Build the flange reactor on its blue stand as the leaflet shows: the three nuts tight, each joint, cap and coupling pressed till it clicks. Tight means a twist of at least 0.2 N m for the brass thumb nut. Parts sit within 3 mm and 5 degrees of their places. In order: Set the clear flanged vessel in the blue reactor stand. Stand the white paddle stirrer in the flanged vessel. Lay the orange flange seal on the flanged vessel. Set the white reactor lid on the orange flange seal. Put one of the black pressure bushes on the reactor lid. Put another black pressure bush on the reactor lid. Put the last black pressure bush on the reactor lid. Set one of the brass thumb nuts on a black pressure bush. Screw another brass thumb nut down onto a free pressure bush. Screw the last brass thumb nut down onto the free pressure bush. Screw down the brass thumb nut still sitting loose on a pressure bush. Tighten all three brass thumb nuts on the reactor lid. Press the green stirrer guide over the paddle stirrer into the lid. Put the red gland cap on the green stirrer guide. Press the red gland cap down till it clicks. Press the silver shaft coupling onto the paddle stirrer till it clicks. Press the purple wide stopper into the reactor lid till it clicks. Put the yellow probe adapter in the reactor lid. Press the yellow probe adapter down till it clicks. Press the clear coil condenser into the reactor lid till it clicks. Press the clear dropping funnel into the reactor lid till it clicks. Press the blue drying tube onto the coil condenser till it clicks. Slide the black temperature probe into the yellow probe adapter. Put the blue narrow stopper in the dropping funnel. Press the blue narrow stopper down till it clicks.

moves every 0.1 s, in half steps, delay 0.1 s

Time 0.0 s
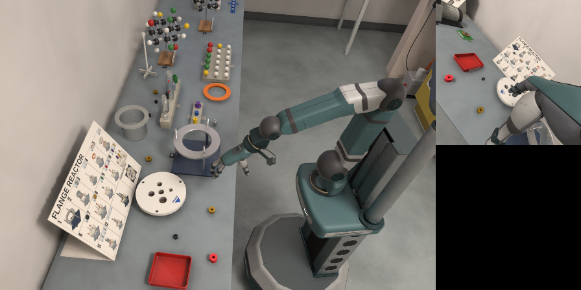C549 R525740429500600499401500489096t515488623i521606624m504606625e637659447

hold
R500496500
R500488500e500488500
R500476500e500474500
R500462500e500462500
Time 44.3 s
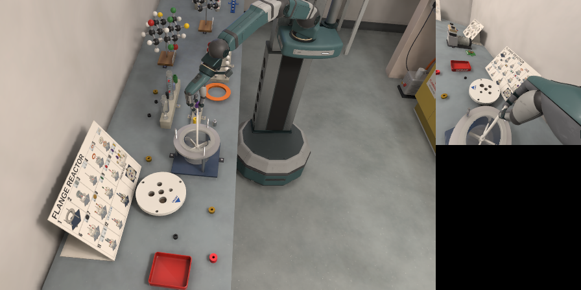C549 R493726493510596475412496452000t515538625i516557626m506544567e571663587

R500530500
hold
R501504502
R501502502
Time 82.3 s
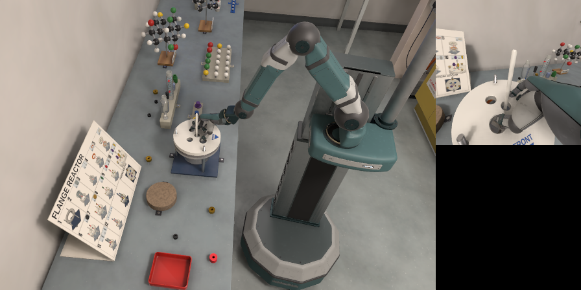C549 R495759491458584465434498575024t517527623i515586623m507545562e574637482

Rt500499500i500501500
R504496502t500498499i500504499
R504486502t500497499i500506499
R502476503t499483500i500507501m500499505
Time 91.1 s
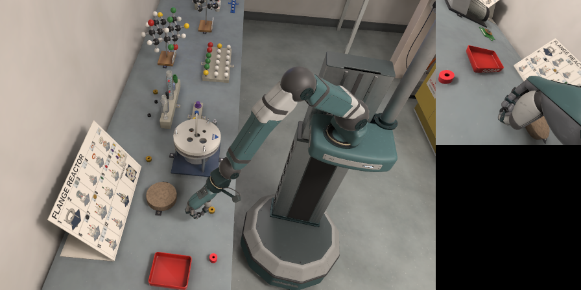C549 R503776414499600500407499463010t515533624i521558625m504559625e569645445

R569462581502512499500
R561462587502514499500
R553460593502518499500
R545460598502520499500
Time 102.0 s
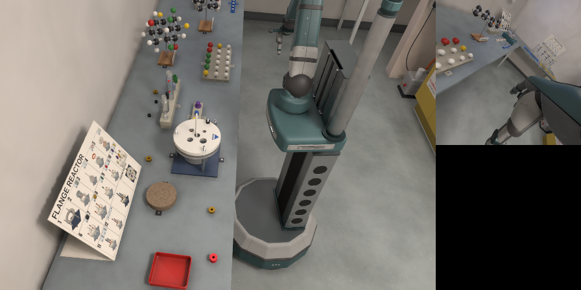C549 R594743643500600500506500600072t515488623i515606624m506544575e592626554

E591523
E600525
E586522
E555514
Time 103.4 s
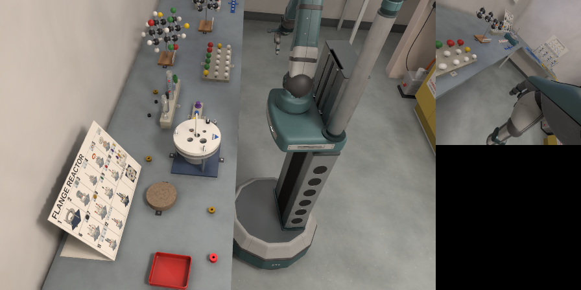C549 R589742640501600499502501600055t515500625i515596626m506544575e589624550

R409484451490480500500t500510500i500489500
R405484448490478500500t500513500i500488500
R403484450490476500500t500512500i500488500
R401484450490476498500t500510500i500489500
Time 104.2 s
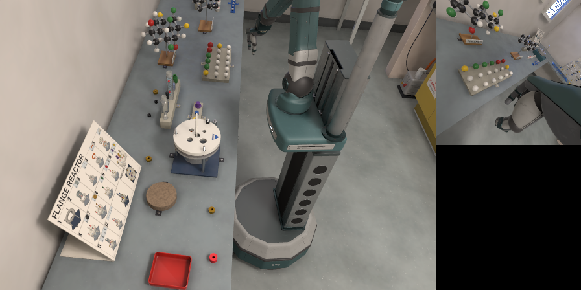C549 R552736618505599487470514594015t515525625i515567626m507543574e580619537

R399484449490474496500t500502500i500499500
R399484447490474496500t500505499i500495499m500500499
R397484447490472496500t500501500i500499500m499500500
R397486447490472496500t500502500
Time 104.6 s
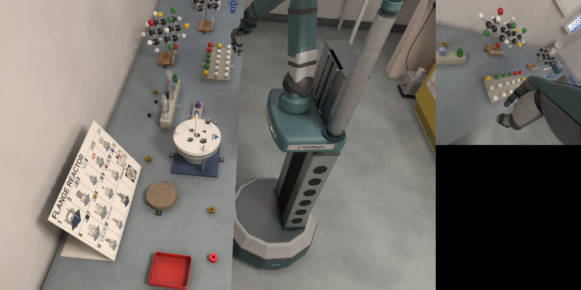C549 R533732608510598482453521586007t515531625i516562625m507544574e576619534

R397486447492474497500
R397486447492474497500
R395484447493474495500
R395484447493474495500
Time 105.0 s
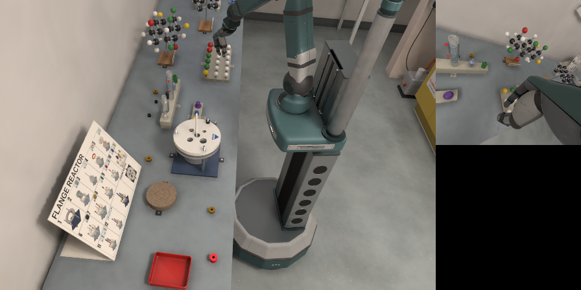C549 R516730599516597480440526576007t515531625i516562626m506544574e572620533

R397484447493476495500
R397484445493476495500
R397486445493476493500
R397486445495478493500
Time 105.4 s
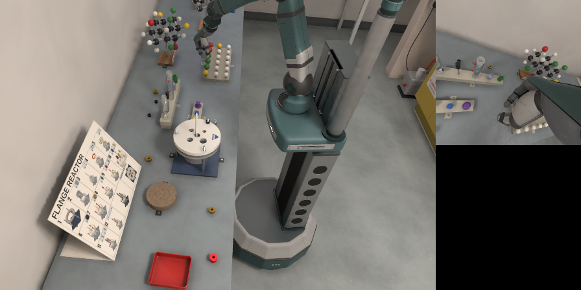C549 R494726587526594479428533561007t515531625i516562626m506544574e560623534

R397488445495478493500
R399488445495480493500
R399492445495480493500
R401498446495482493500
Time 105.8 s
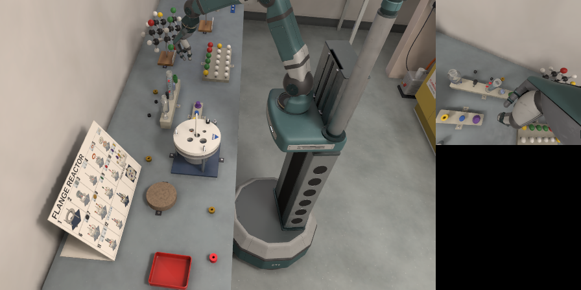C549 R473723576534592480421540547007t515531625i516562626m506544574e548629535

R413510452497484493500
R424524457497486495500
R433546463499488496500
R435564465499488496500
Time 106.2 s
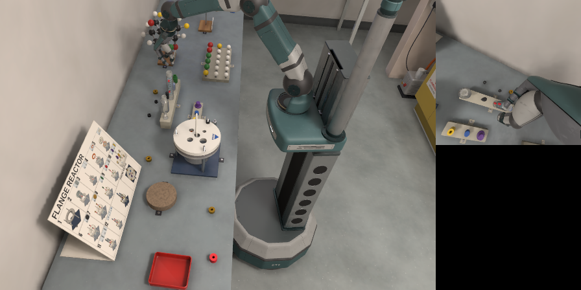C549 R456726567541589482418545537007t515531625i516562626m506544574e535639535

R437578466499490496500
R439586466499492496500
R448594469498492498500
R457598477498494498500
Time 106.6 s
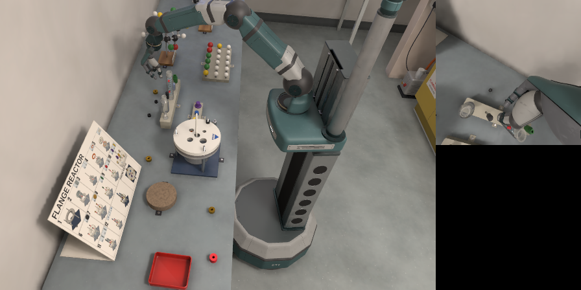C549 R444742560545587483418548530007t515531625i516562626m506544574e522654535

R468604483500496498500
R476606486500496500500
R483606489
R487602492500498500500
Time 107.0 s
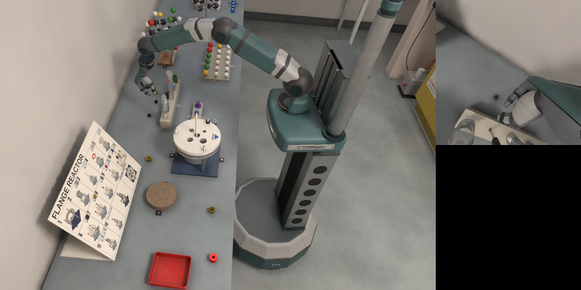C549 R437764556547587485418550527007t515531625i516562626m506544574e513669535

R491584494
R492562497
R496532497
hold
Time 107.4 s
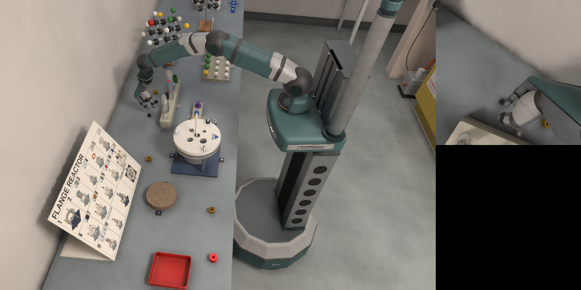C549 R436780555548586485418551526007t515531625i516562626m506544574e510679536

hold
hold
R499512506
R499526508
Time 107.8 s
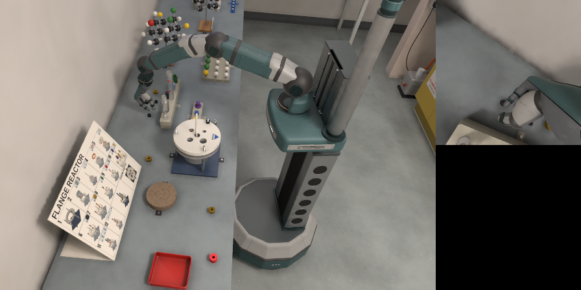C549 R435781556548587485418550526007t515531625i516562626m506544574e510680536

R499534508
R499532504
R500526500
R501520496
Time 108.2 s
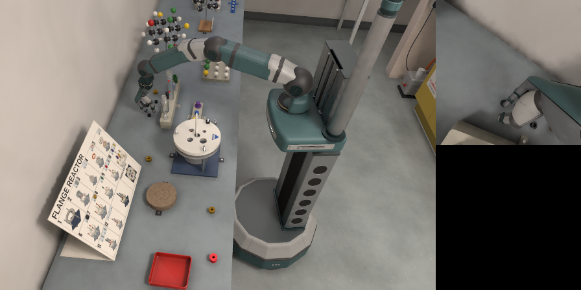C549 R435788557548586485418550526007t515531625i516562626m506544574e509685537

R497510481500496500500
R494504465500492500500
R491502452500492500500i499502500
R492502448500492500500i499503500
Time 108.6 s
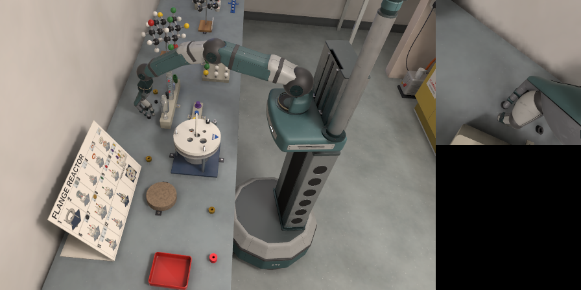C549 R434789551548587487417550523006t515531625i516560625m506544574e508685534

R492502446500490500500
R492500446500490500500i499504501
R493500444500490500500
R492502446500490500500i499504501
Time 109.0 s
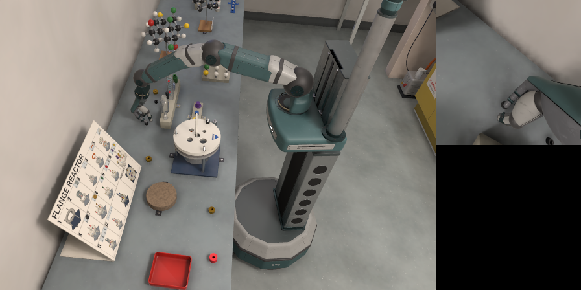C549 R433789540549587490415550517006t515531625i515561625m506544575e507684528

R492502446500490500500
R492502446500492500500
R492502446500492500500i499504501
R490502446500490500500
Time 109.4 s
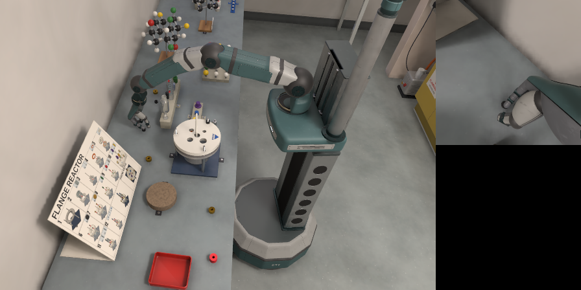C549 R431789529549587493414550512006t515531625i515562625m506544575e506683522

R490502448500490498500
R492502446500490498500
R492502446500490500500
R492502446500492500500
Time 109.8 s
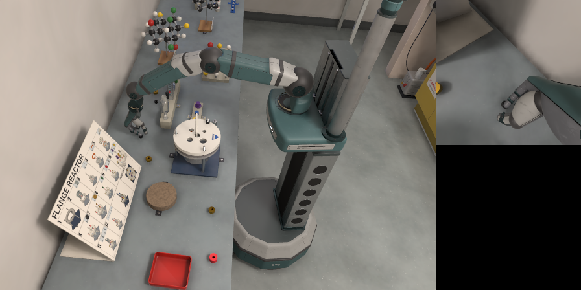C549 R429788518550587497413550505007t515531625i515562626m506544575e505685517

R492502450500492500500
R494502459500492500500
R496502475
hold
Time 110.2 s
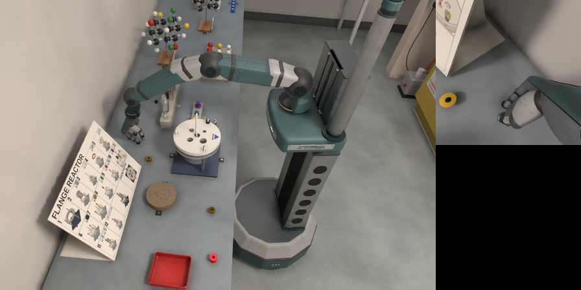C549 R428788510550587500413550501007t515531625i515562626m506544575e505686513

R500502498i499504500
hold
R500502500
Ri499504501
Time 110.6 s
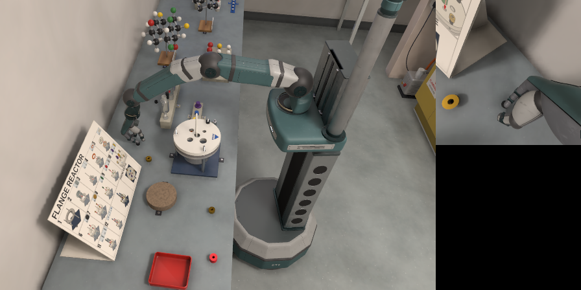C549 R428789510550587499413550501007t515531625i515562625m506544575e505686512

hold
hold
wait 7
Ri499503501
hold
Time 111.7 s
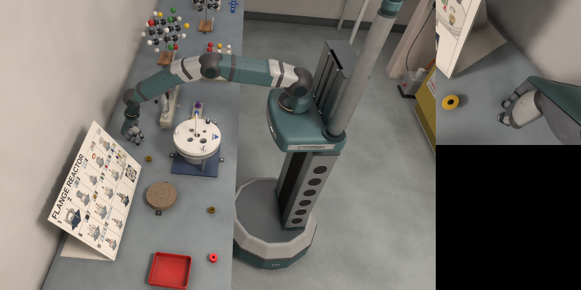C549 R428788510550587499413550501007t515531625i515563625m506544575e505686512

hold
R500500502
R501486504
R502472511500502500500
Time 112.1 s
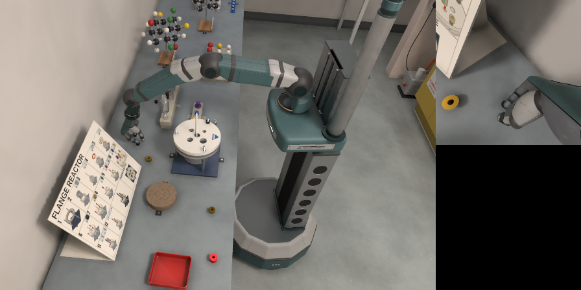C549 R428788510550587499413550501007t515531625i515563626m506544574e505685512

R505468531500506500500i500500499
R509480556500510498500i500498499
R513486583500514498500
R518490602500518500500i501499500
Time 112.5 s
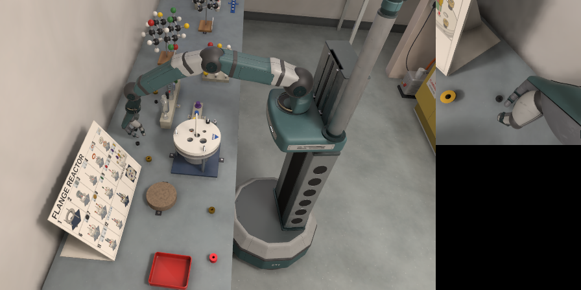C549 R429783518550587497414550505007t515531625i515563625m506544575e506680518

R520488613500520500500
R520490615500520500500
R520490615500520500500i499500500
R520490613500520500500m501500500
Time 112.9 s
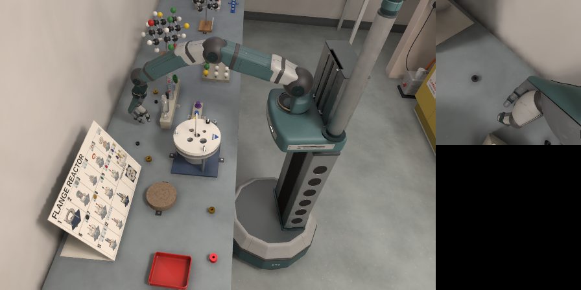C549 R433781540549587490415550518007t515531625i516562625m506544575e509678530

R520488613500520500500
R520490615500520500500
R520494613500520500500
R519498608500518500500
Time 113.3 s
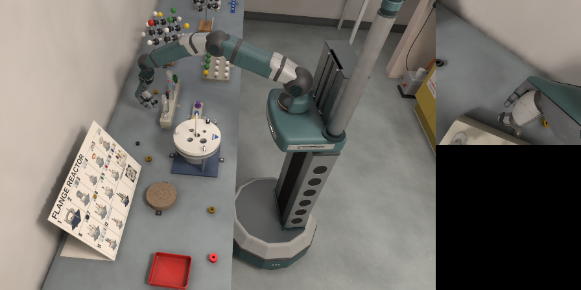C549 R437779564547587483419550530007t515531625i515562625m507544575e512680541

R516502588500514500500
R512506565500510500500
R507506533500506500500
R502502512
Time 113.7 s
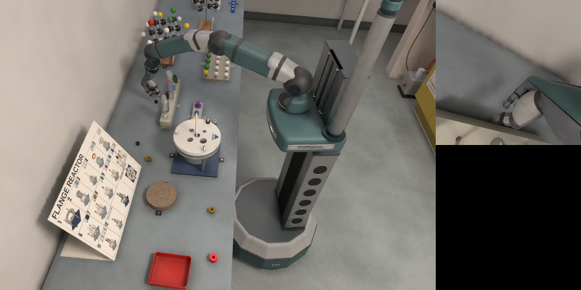C549 R440779580545586478422550538007t515531625i515562625m507544575e514685548

hold
hold
R503514505
R505528509500502500500
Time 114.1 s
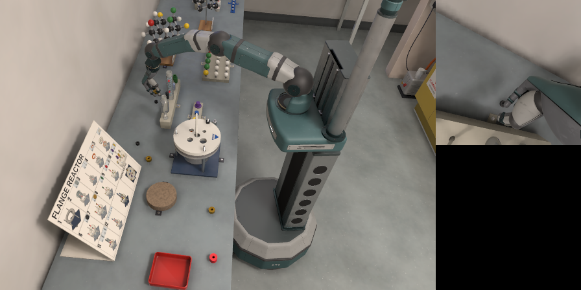C549 R440780581545587478422550538007t515531625i515562625m507544575e514686548

R503538509
R501538504
R500530500
R501522496
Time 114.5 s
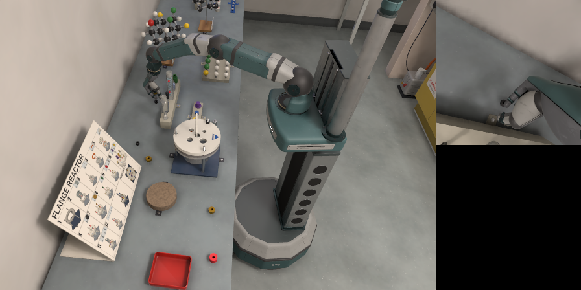C549 R441787582545586477423550539007t515531625i515562625m507544575e513691549

R495510481500498502500
R490504464500494500500
R488502451500492500500i500502501
R488502447500490500500
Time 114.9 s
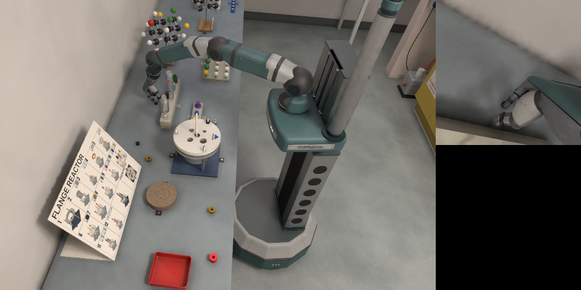C549 R439789577545587479422550537006t515531625i516560625m507544575e512690546

R487502445500490500500i499504501
R487502445500490500500
R487502445500490500500
R487502445500490500500i499505501
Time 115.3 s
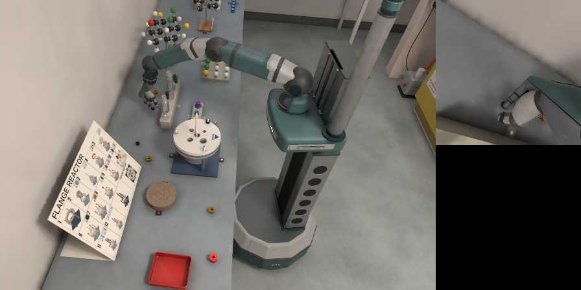C549 R437789566546587482419550531006t515531625i516560625m507544575e510688541

R488502445500492500500
R488502445500492498500
R487502445500490498500i499505501
R487504443500490500500
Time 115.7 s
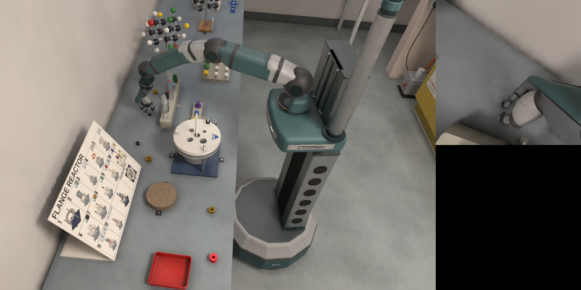C549 R434789556547587485417550526007t515531625i515562625m507544575e508687536

R487504443500490500500
R489504444500490500500
R487504445500490498500
R487504445500490498500
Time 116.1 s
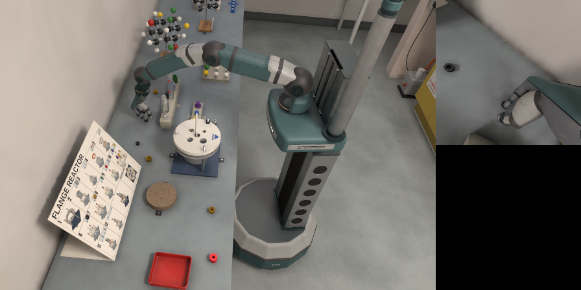C549 R432789545548587489415549520007t515531625i515562625m507544575e507686530

R487504445500490500500
R489504444500490500500i499505501
R489502444500492498500
R487504445500492498500
